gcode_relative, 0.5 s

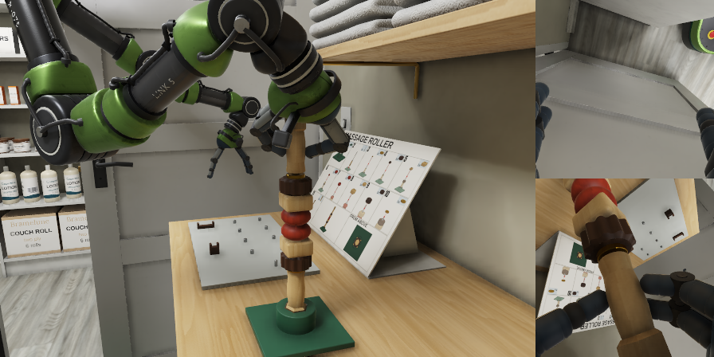R 441 -514 293, 30 64 -71, -74 62 24, 24, tips 0 -21 130, 12 20 131, -12 20 131. L 637 240 108, 0 0 -100, -100 0 0, 126, tips 0 75 145, 12 -74 147, -12 -74 147. Base. Camera 141 -995 378, 45 87 -22, 89 -46 -1

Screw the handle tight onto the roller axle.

T1 G91 G1 X3.8 Y-3.0 Z-1.1 A0.1 B0.5 C-49.9 S6.2
T1 M100 (thumb) 0.0 5.2 -4.1
T1 M100 (index) 0.0 -2.8 -2.3
T1 M100 (middle) 0.0 -2.9 -2.2
